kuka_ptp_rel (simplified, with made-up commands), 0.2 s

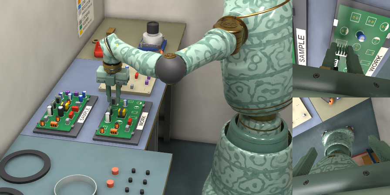R joints 145 36 -89 113 -94 123 -142, 402 -129 301, 0 0 -100, 0 -100 0, 110. L joints 109 78 -97 109 121 -103 -15, 477 417 45, 0 0 -100, -98 -21 0, 22. Torso joints 178. Base. Camera -228 1787 953, 33 -80 -51, -92 -39 1

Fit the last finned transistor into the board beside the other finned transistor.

L: PTP_REL {A1 -1.63, A2 -0.14, A3 -0.28, A4 -0.14, A5 -1.94, A6 2.25, A7 -0.93}
L: GRIP(0.0)
